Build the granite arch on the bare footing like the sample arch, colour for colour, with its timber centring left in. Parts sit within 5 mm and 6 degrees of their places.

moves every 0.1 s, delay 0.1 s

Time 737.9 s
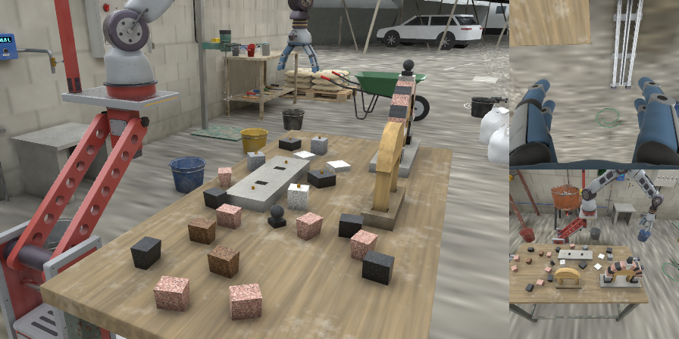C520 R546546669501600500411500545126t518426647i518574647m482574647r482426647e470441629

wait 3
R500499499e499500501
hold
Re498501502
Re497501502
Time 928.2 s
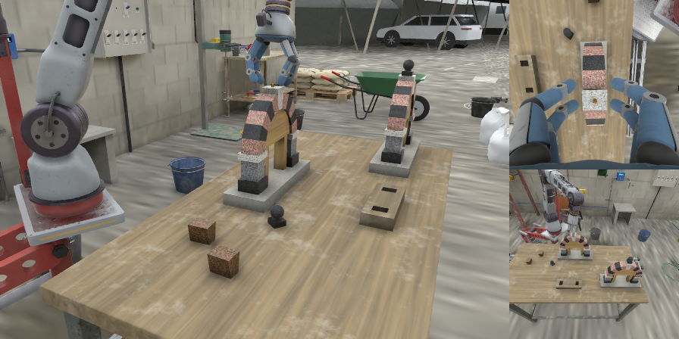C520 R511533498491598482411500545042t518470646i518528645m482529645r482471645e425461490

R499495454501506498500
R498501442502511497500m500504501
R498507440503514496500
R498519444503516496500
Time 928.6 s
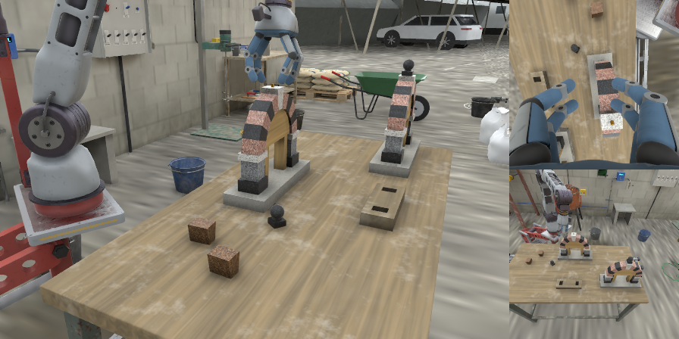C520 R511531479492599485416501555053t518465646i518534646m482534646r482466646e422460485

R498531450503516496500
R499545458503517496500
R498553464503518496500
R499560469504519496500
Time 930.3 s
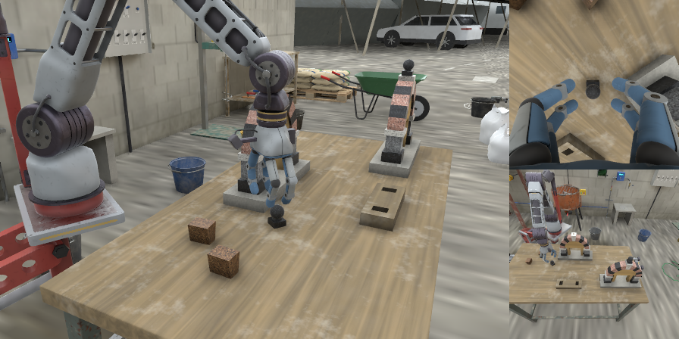C520 R510586445500600500457500590053t518465646i518535646m482535647r482465646e437468466

R500517499500499500500
R500517499
R500517499
R500514499
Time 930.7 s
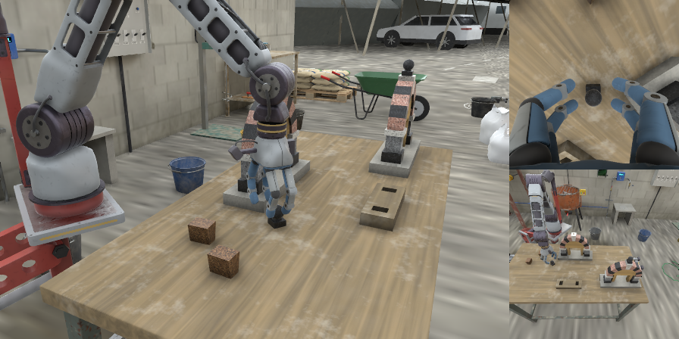C520 R510592444500600500456500590053t518465646i518535646m482535647r482465646e439470466

R499511500
R500507501
R500504500
hold
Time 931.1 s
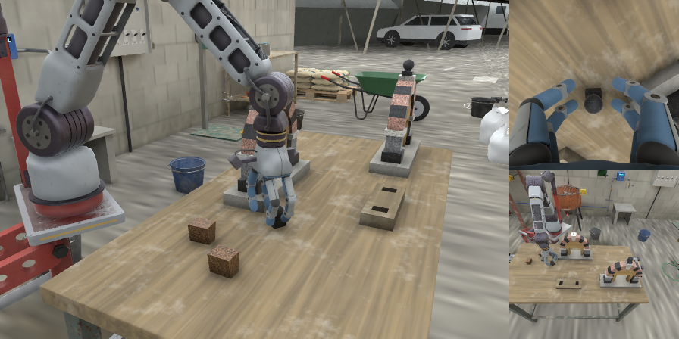C520 R510596444500600500456500590053t518465646i518535646m482535647r482465646e442471465

hold
hold
Rm500491500r500508500
Rm500490501r500509502
Rm500483496r500517496
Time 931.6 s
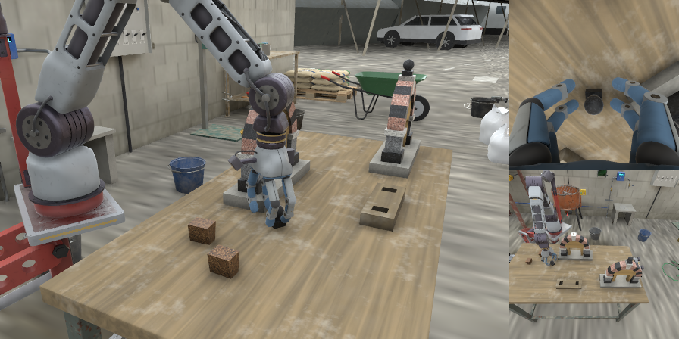C520 R510597444500600500456500590053t518465646i518535646m482531647r482468646e442471465

Rm500483495r500517495
Rm500483494r500517494
Rm500483494r500516494
Rr500516494
hold
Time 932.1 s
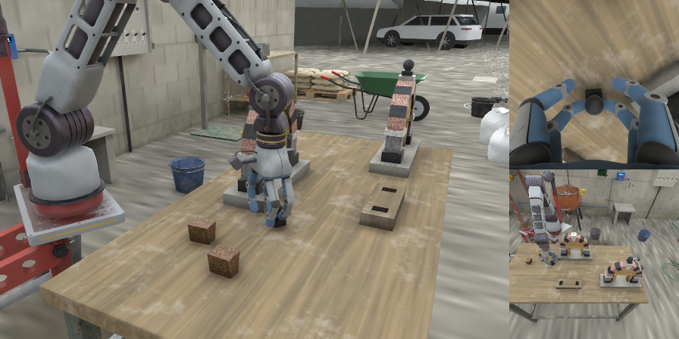C520 R510597444500600500456500590054t518465646i518535646m482521645r482479645e442471465

hold
R500495500r500516494
R500490501
R500478502
R501467505500499500500
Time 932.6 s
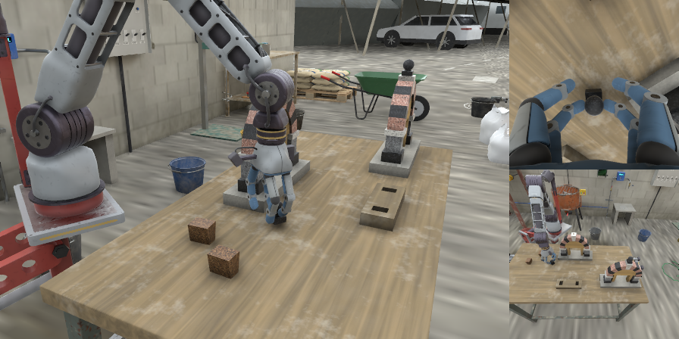C520 R510594444500600500456500590054t518465646i518535646m482521645r482479644e441471465

R500451508500497500500
R501441511500494500500
R500435513500491500500
R501435515500488500500
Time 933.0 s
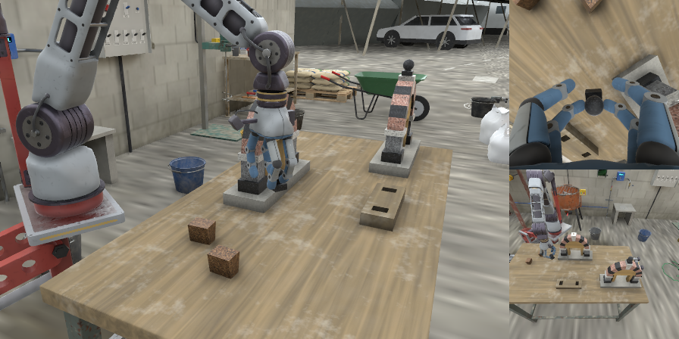C520 R510574448500600500451500587054t518465646i518535646m482521645r482479644e432465469

R500435516500486500500
R501435516501486500500
R501436518501485501500
R501436520500485501500
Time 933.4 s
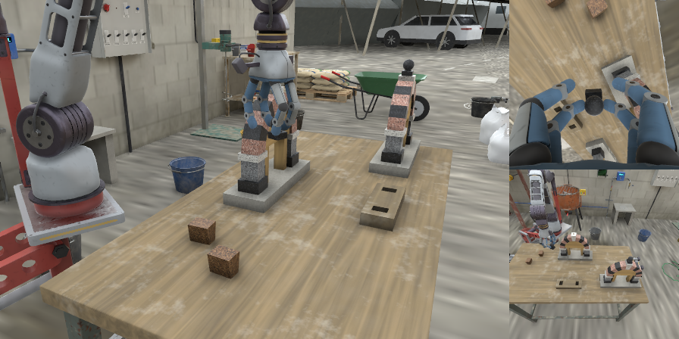C520 R510547454501600500435500576054t518465646i518535646m482521645r482479644e422460473

R501439525500485500500
R501442529500485500500
R501453536500486500500
R501464542500487500500
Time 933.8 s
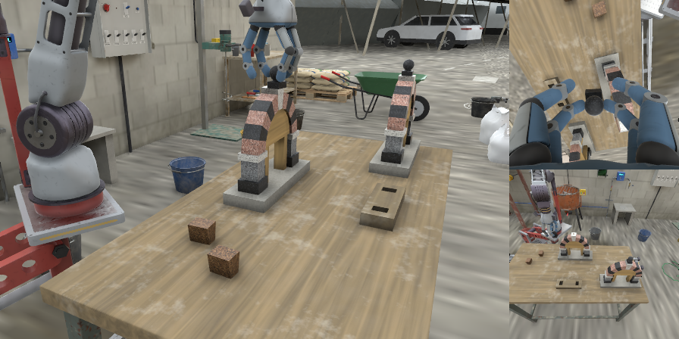C520 R511523465500600500421500561054t518465646i518535646m482521645r482479644e417458477

R500480551501489501500
R501492556501490501500
R501502556500492500500
R501507548500495500500
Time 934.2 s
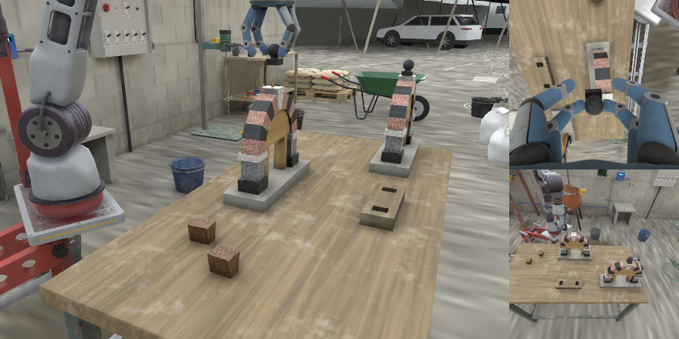C520 R511516486500600500412500548054t518465646i518535646m482521645r482479644e416458482

R500512533501497500500
R500513518
R500511507
R500508502
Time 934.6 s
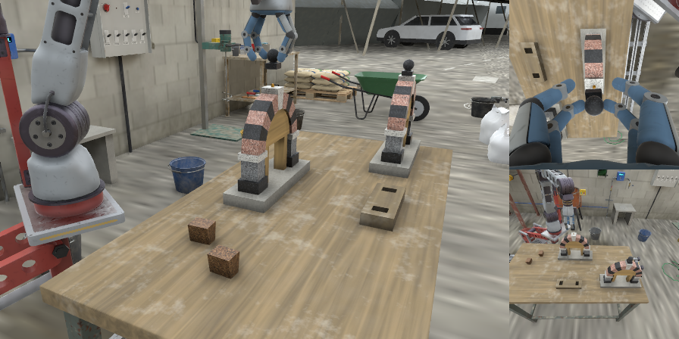C520 R511520498500600500410500544054t518465646i518535646m482521645r482479644e417458486

hold
R500500500
hold
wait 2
R499505498501501500500
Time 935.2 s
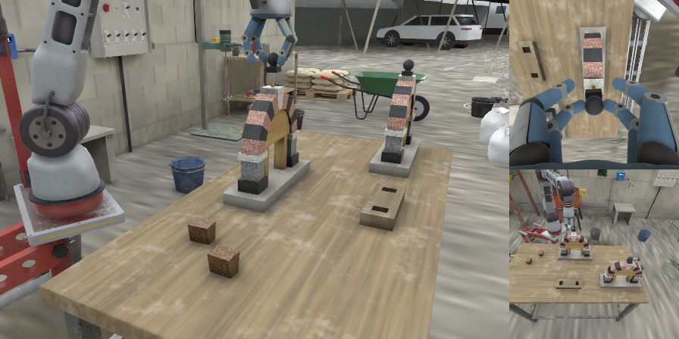C520 R511522498500600500410500545054t518465646i518535646m482521645r482479644e417458486

R499510497501502500500
R499513497502502500500
R499513498
R499512499501501500500
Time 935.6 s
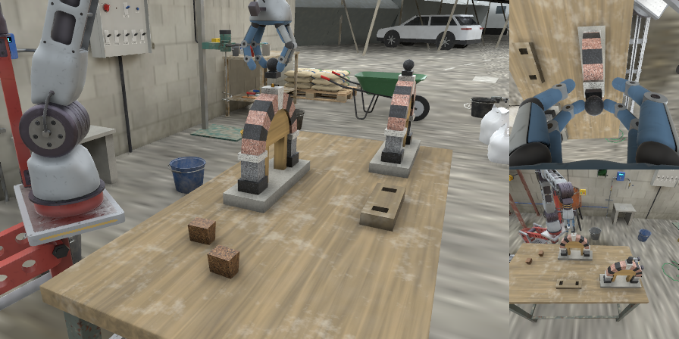C520 R511526497500600502411499547054t518465646i518535646m482521645r482479644e417458485

R499511500
R500508500
R500507500
R500504500
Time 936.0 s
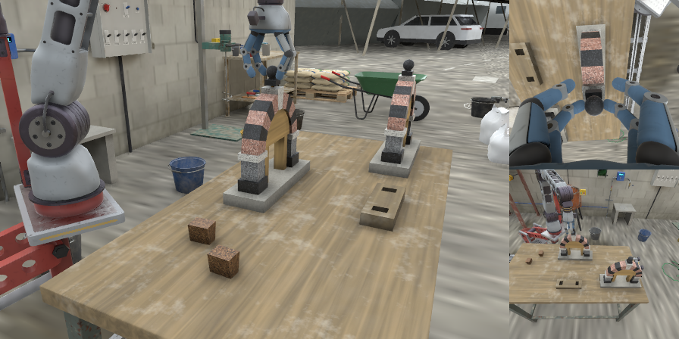C520 R510530497500600503412499547054t518465646i518535646m482521645r482479644e417458485

R500503500
hold
hold
hold
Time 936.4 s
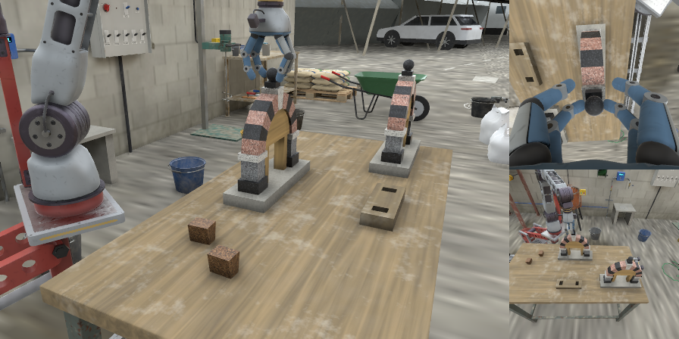C520 R510531497500600503412499547054t518465646i518535646m482521645r482479644e417458485

Rt500501500m500511500r500488500
Rr500489499
Rm500510499r500489499
Rm500513500r500488500
Rm500507501r500494502
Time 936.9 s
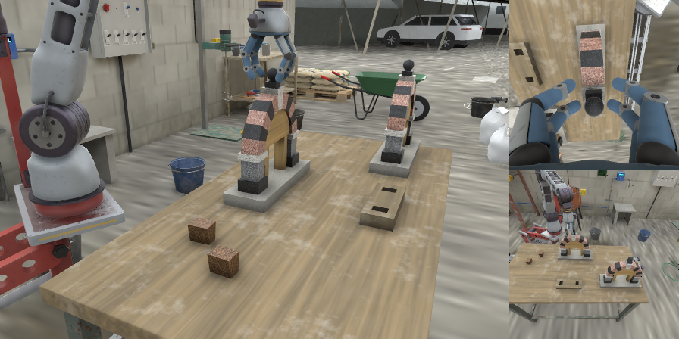C520 R510531497500600503412499547053t518466646i518535646m482529645r482470644e417458485

Rm500503502r500498502
Rr500501502
Rr500502501
hold
hold
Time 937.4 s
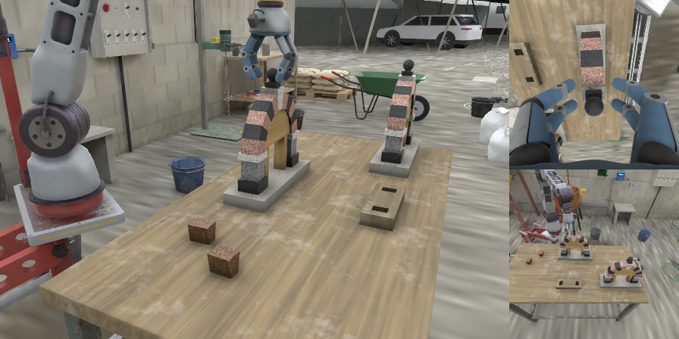C520 R510531497500600503412499547053t518466646i518535646m482535646r482465646e417458485

R500496500t500496500i500504500m500504500r500496500
R500491500t500492500i500508500m500507500r500493500
R500482500t500489500i500510500m500510500r500490500
R496475500i500508500
R482472499
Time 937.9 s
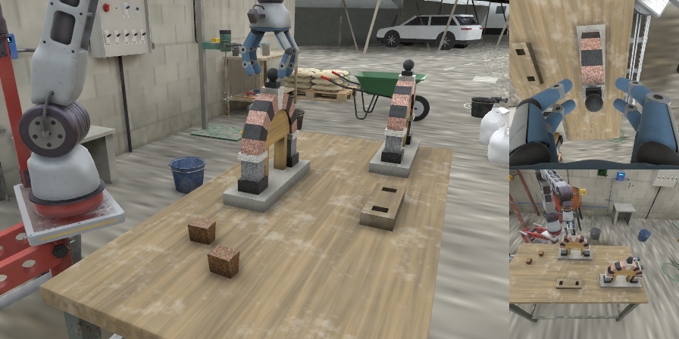C520 R510527497500600503412499547066t518459646i518541646m482540646r482460646e417458485

R466474498
R450480498
R442487498
R444494498
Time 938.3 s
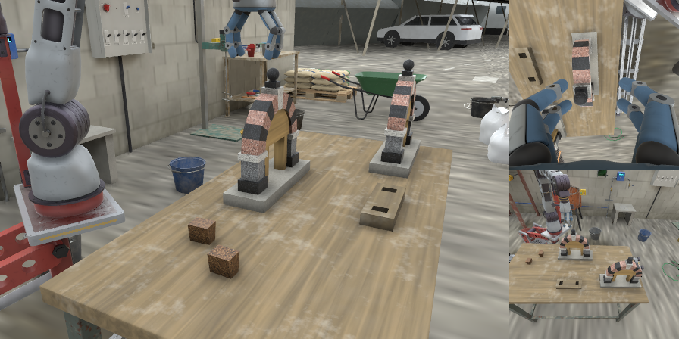C520 R499517497500600503412499547075t518454646i518545646m482545646r482455646e404455484

R454498498500500501500
R468500499
R480500499
R491500500
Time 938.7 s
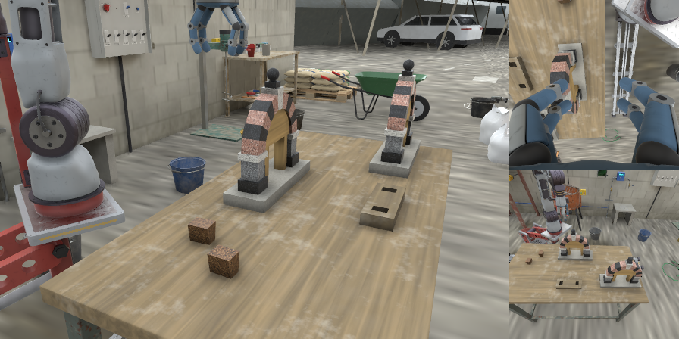C520 R479515496500600503412499547075t518454646i518545646m482545646r482455646e386453482

R497500500
hold
hold
hold
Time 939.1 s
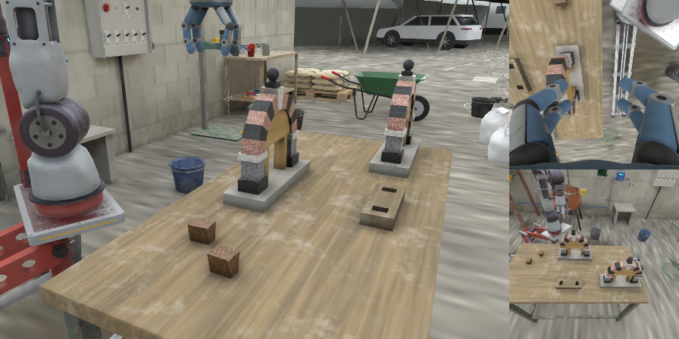C520 R477516496500600503412498547075t518454646i518545646m482545646r482455646e383453481

hold
hold
hold
hold
